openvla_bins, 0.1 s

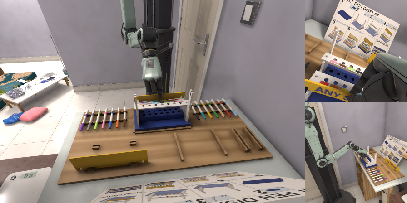R 32 -35 654, 19 81 55, -7 57 -82, 0, tips 19 45 149, 22 63 151, 8 53 78, -14 51 69. Base. Camera 489, -1 -79 -62

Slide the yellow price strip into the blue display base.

129 130 129 128 128 128 0 128 128 128 128 128 128 128 128 128 128 128 128 128 128 128
